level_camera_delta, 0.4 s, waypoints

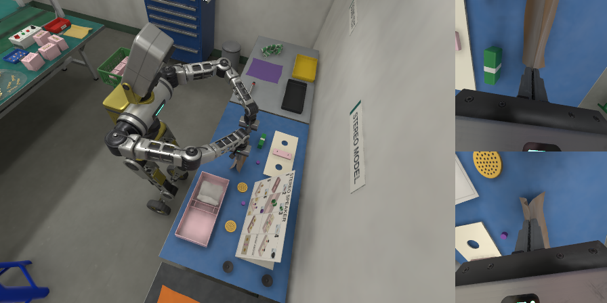R 146 1033 614, 4 100 -1, -94 5 32, 2. L 206 1034 792, 5 100 -2, -94 5 33, 2. Base. Camera 1932, 7 84 53, 100 -8 0

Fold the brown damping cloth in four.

R462519514495501486498 L463519513495500487498 B500500500
